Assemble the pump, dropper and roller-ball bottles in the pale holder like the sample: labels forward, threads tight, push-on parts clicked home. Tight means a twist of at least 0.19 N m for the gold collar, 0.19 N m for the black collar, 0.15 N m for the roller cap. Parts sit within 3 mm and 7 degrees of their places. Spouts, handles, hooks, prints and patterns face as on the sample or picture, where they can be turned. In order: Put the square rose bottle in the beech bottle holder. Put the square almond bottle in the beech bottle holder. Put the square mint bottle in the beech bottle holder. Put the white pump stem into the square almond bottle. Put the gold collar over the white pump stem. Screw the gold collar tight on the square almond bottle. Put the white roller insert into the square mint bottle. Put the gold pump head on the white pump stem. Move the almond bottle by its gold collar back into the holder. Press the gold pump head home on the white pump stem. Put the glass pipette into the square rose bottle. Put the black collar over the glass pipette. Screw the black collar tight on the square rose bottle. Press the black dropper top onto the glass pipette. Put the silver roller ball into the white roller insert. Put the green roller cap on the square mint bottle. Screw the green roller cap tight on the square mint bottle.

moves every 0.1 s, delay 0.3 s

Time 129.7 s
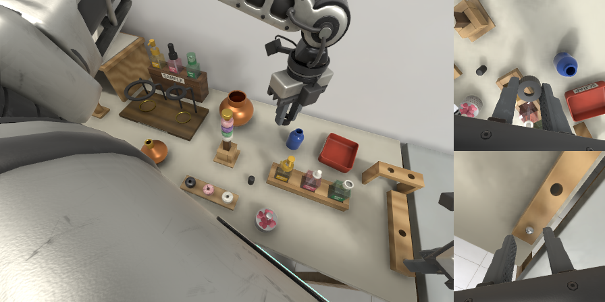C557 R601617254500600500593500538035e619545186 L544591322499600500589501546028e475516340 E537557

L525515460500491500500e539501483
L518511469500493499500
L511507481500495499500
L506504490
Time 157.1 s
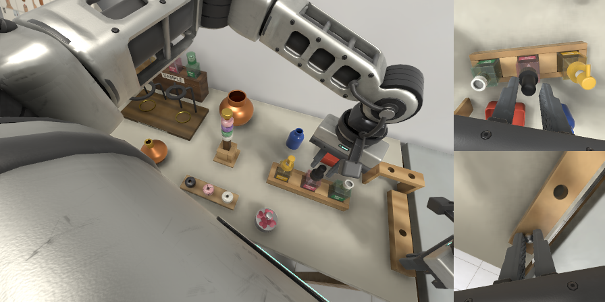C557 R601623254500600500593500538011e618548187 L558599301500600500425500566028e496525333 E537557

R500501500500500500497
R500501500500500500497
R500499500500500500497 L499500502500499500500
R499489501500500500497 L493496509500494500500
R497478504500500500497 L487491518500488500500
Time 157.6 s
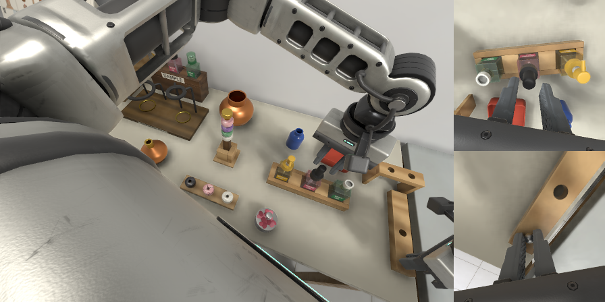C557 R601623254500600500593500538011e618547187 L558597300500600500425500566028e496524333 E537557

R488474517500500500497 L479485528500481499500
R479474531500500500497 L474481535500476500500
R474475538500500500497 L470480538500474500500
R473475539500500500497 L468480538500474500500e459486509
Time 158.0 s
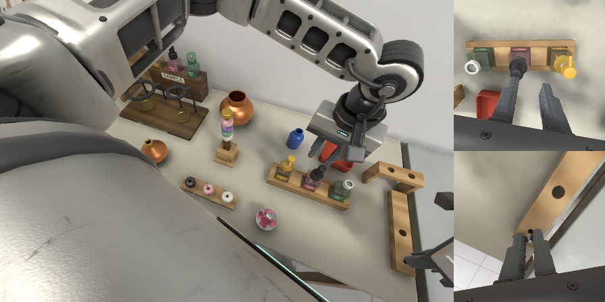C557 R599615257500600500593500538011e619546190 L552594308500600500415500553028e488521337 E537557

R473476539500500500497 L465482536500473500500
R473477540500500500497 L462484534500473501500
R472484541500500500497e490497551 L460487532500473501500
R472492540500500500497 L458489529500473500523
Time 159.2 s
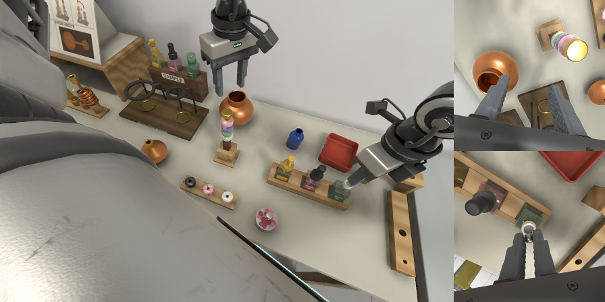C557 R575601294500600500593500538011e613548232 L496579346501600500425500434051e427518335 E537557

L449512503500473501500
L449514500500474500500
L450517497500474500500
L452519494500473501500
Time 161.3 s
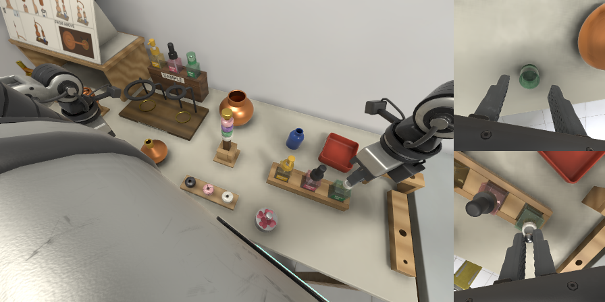C557 R574601293500600500593500538011e613548232 L419617328500600500567500426051e386545267 E537557

R500504500
R500505500
R500506500
R500506500
R500506500
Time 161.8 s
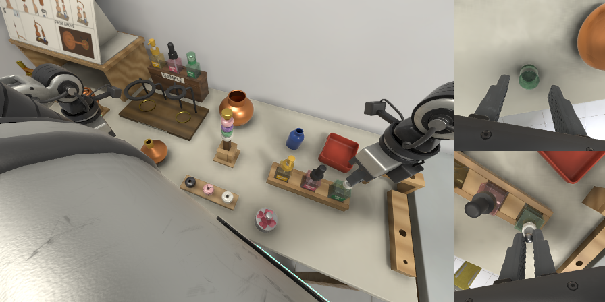C557 R574602294500600500593500538011e612549232 L419617328500600500567500426051e386545267 E537557

R500506500
R500505500
R500504500
hold
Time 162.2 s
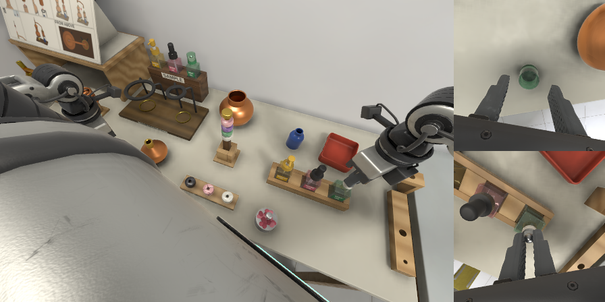C557 R574605294500600500593500538011e612550232 L419617328500600500567500426051e386545267 E537557

hold
hold
R500499500500500500512 L500511500
L500521500
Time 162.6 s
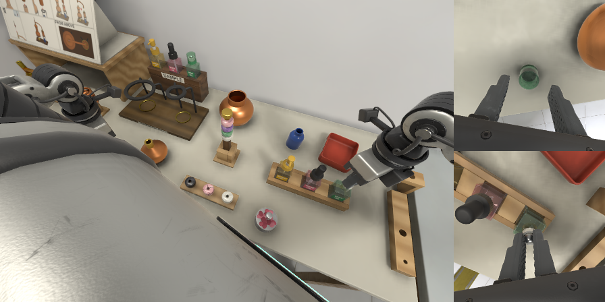C557 R574606294500600500593500538011e612550232 L419617328500600500567500426051e386545267 E537557

R500493500 L500520500
R500488500 L499514500
R500491500 L500507500
hold
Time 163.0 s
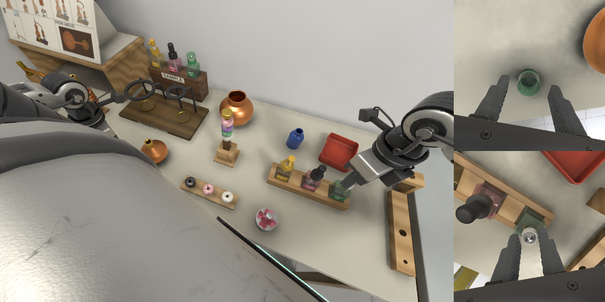C557 R574604293500600500593500538023e612550232 L419624328500600500567500426051e386545269 E537557

L500500501
L500500501500500500473
L500500500
Le501504497
hold
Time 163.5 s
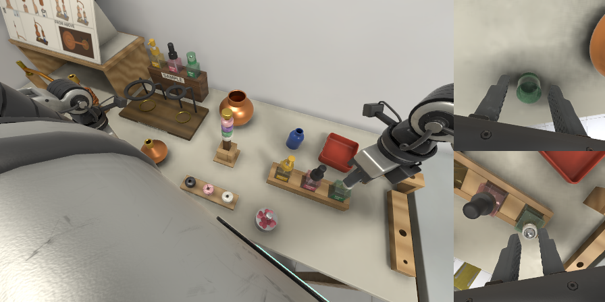C557 R574603294500600500593500538023e612549232 L419626329500600500567500426051e386546270 E537557

hold
L500500500500500500495
hold
hold
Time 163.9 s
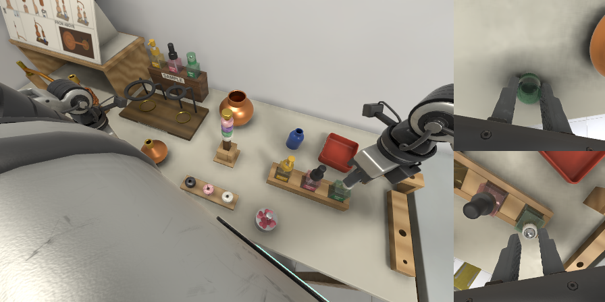C557 R574603294500600500593500538023e612549232 L419626328500600500567500426028e386547269 E537557

R510497499 L502488501500499500500
R522494497 L507476503500497500500
R534492495 L518468509500493500500e500498511
R542491494 L529464515500489500500e502502524
R547489494 L536462518500488500500e503500534
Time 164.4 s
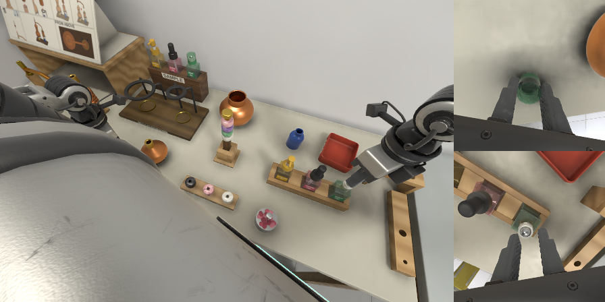C557 R579602293500600500593500538023e614548230 L421621329500600500569500427028e386545269 E537557

R548489494 L537463519500488500500e505497540
R548490494 L538465519500488500500e508495544
R547492494 L539466519500487500500e511491547
R548494493 L540467518500487500500
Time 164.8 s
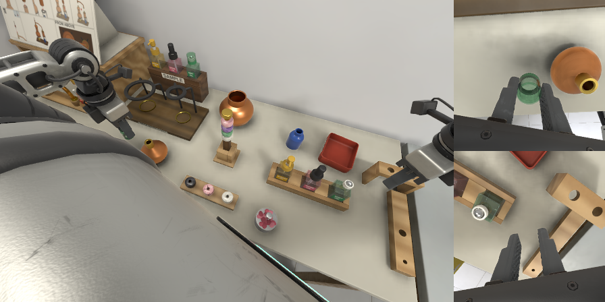C557 R601597290500600500593500538023e618544221 L437603337500600500581500442028e387545282 E537557

R548496493 L542469516500487500500
R547500494 L545471512500487499500
R545503494 L546473509500488499500
R535504495 L548475506500488500500
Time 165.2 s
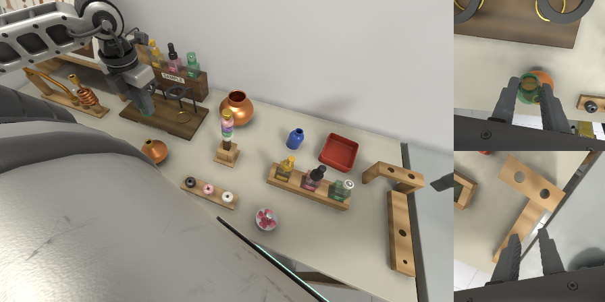C557 R619594287500600500593500538023e620541215 L453590344499600500590501456028e394539303 E537557

R523503497 L550477503500487500500
R511502499 L551481500500487499500
R504501500 L552483498500488499500e540469530
L553485495500488500500e543470527
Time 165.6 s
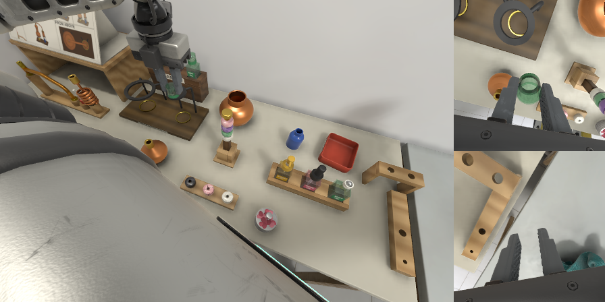C557 R635596285500600500593500538023e620541214 L476578346499600500597501476028e406527321 E537557

L553487492500487500500e547473523
L553490490500487499500
L553491489500488499500
L553494486500488500500
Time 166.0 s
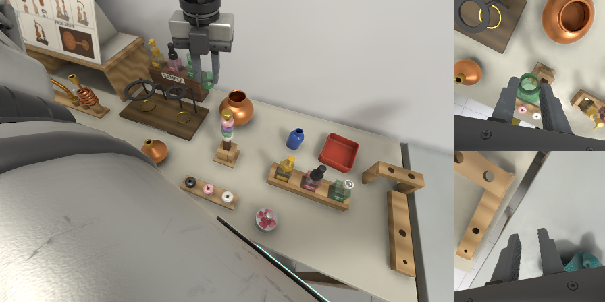C557 R636596285500600500593500538023e620541214 L497572344499600500600501493028e426514334 E537557

L553497484500487500500
L552500482500487499500
L550503479500488499500e551491500
L548507477500488499500e550494497
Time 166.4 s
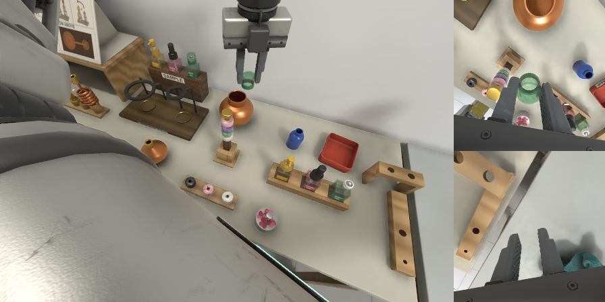C557 R636596285500600500593500538023e620541214 L520569338499600500599501512028e449507339 E537557

L547511474500488499500e550498494
L544516472500488499500
L541519470500488500500
L538522468500487500500
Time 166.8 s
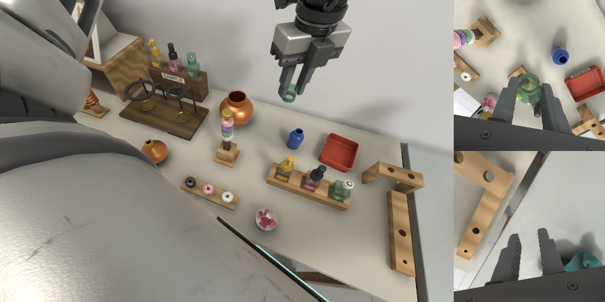C557 R636596285500600500593500538023e620541214 L541572328500600500595500530028e471505338 E537557

L535526466500487499500
L531529465501488499500
L529530465501488499500
L528530465500488500500
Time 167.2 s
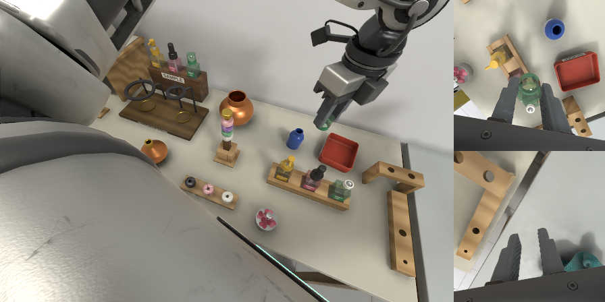C557 R636596285500600500593500538023e620541214 L558582314499600500588501548028e491508332 E537557

L526529467499488500500
L520522475500491499500
L513514484500495499500
L507507491500497500500
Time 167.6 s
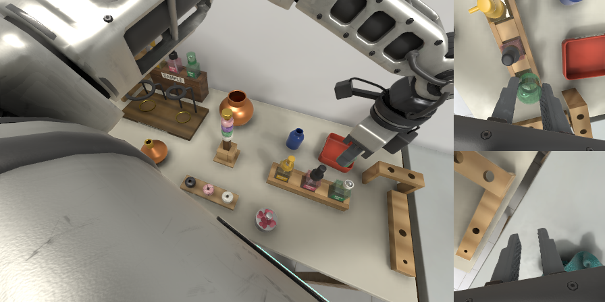C557 R636596285500600500593500538023e620541214 L571596297499600500577501564028e508515323 E537557

L503504496
L501501498
hold
L500500500
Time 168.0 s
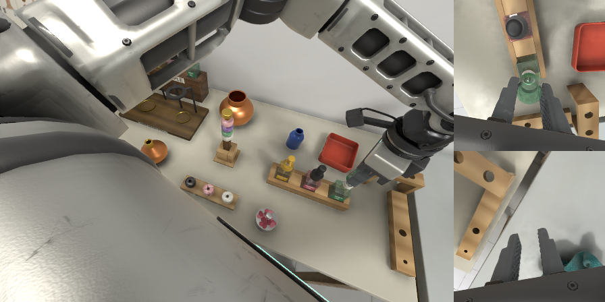C557 R636596285500600500593500538023e620541214 L574599294499600500574500567028e512518319 E537557

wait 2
L500506500
L500511500
L500512500
L500509500
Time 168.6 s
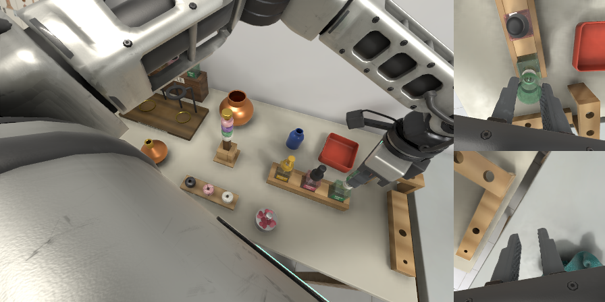C557 R636596285500600500593500538023e620541214 L574600294499600500574500567028e513519319 E537557

L500505500
hold
hold
L500500500500503499500
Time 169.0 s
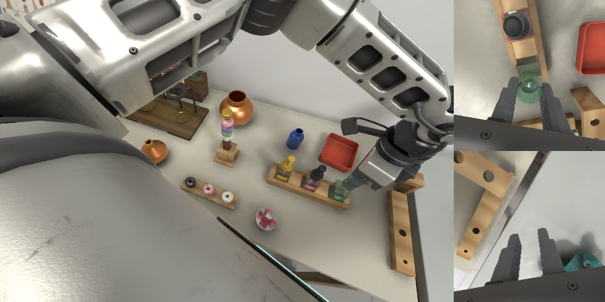C557 R636596285500600500593500538023e620541214 L574604293500600500574500567028e513521319 E537557

L500501500500519500500
L500502501500536500500
L500503500500544500500
L500503500500546500500
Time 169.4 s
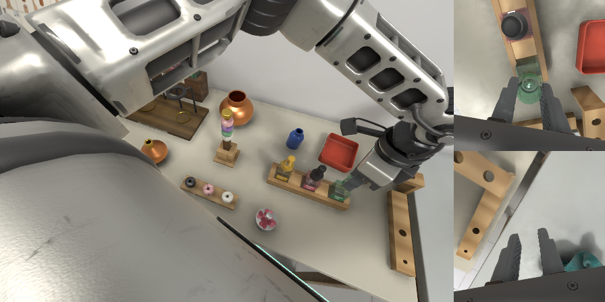C557 R636596285500600500593500538023e620541214 L574605293500600500582500558028e513522319 E537557

L500501500500546500500
L500501500500546500500
L500501499500546500500
L501502500500546500500
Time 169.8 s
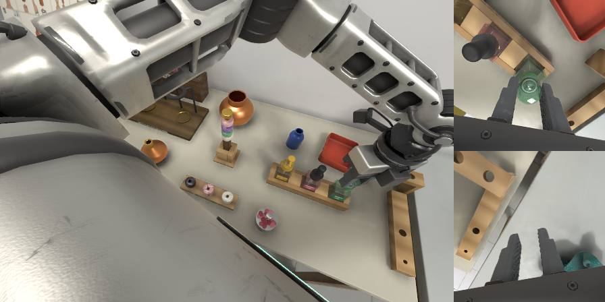C557 R636596285500600500593500538023e620541214 L574605294500600500599500485028e513524320 E537557

L501502500500546500500
L500503500500546500500
L500502500500546500500
L500501500500546500500
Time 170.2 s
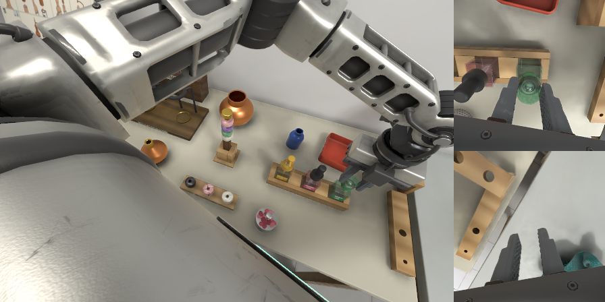C557 R636596285500600500593500538023e620541214 L575606293500600500573500431028e512527320 E537557

L500501500500546500500
L500501500500546500500
L500502500500546500500
L500502500500546500500
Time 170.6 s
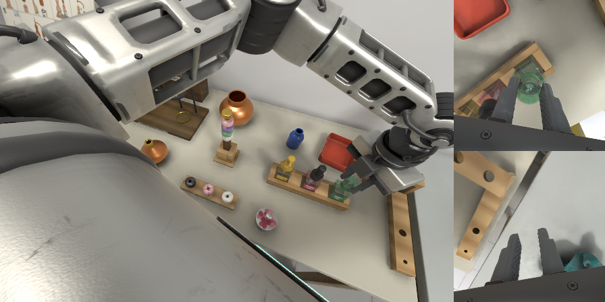C557 R636596285500600500593500538023e620541214 L575607293500600500504500400028e512529321 E537557

R500500500 L500502500500546500500
L500502500500547500500
L500502500500547500500
L500502500500546500500
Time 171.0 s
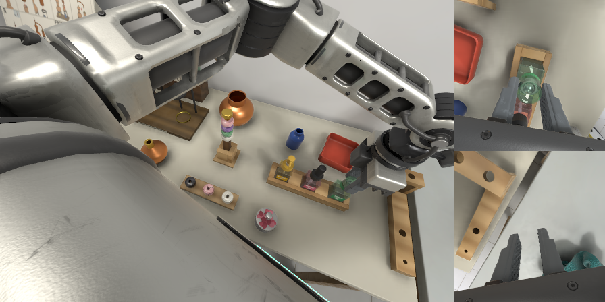C557 R636596285500600500593500538023e620541214 L575607293500600500439500421028e512530321 E537557

L500502500500546500500
L500503500500546500500
L500503500500546500500
L500502500500546500500
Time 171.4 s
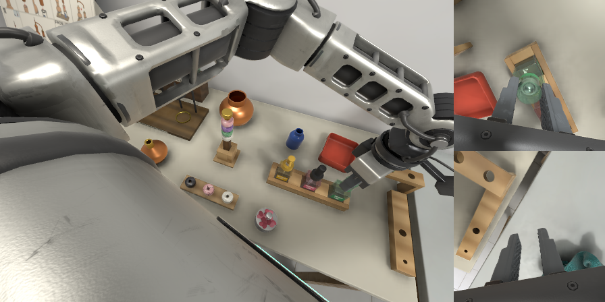C557 R636596285500600500593500538023e620541214 L575607293500600500405500470028e512531322 E537557

L500502500500546500500
L500502500500546500500
L500502500500546500500
L500502500500547500500
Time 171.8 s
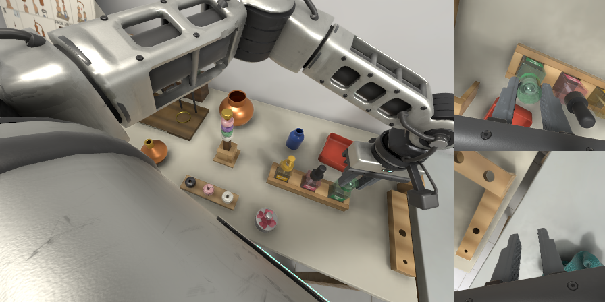C557 R636596285500600500593500538023e620541214 L574607293500600500407500538028e511532322 E537557

L500502500500547500500
L500503500500546500500
L500503500500546500500
L500502500500545500500
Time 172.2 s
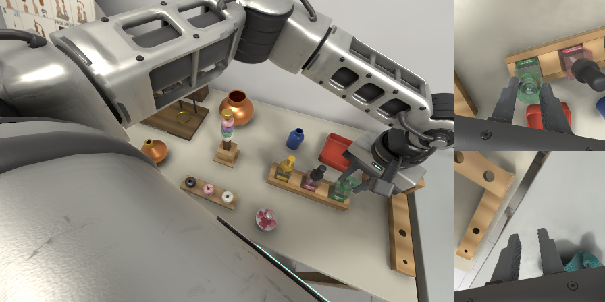C557 R636596285500600500593500538023e620541214 L574607293500600500453500588028e511533322 E537557

L500502500500531500500
hold
hold
L500502500500500500500
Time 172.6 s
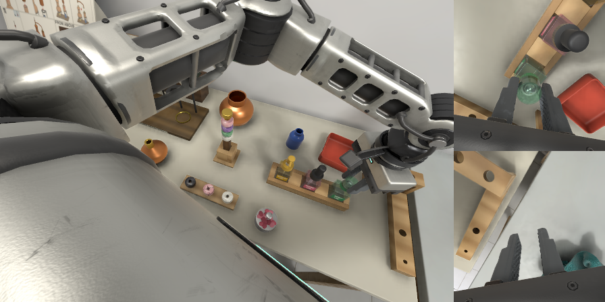C557 R636596285500600500593500538023e620541214 L574607293500600500512500599028e511533322 E537557

hold
L500502500500500500511
L500501500
L500500500500498500500
L501498500500481500500
L500498500500461500500
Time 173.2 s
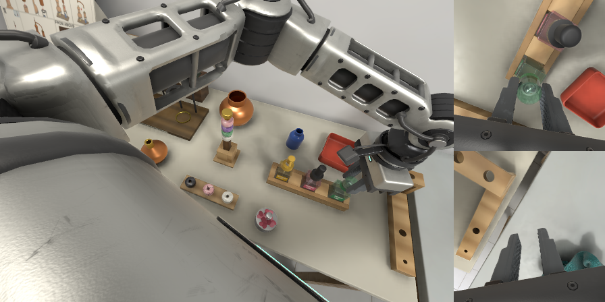C557 R636596285500600500593500538023e620541214 L574607293500600500514500599039e511533322 E537557

L500499499500450500500
L500500500500447500500
L500500500500447500500
L500500500500447500500
